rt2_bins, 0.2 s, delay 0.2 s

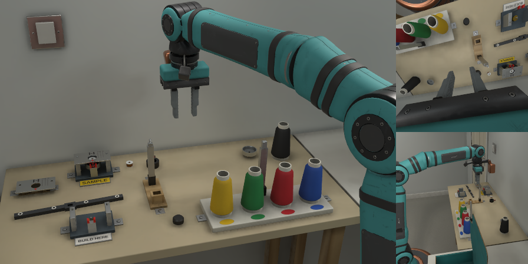R 712 35 236, -1 0 -100, 31 95 -1, 36. Camera -184 581 734, 74 -48 -47, -54 -84 1

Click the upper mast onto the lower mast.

0 139 140 111 128 128 128 171
